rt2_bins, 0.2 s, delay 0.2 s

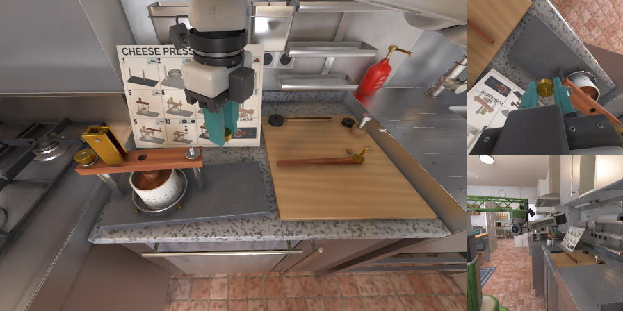R 754 136 212, 0 0 -100, -66 75 0, 29. Base. Head -14 48. Camera 519 176 410, 65 -16 -74, -24 -97 0

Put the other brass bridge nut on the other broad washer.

0 130 144 122 129 128 143 204 128 128 128 128 128
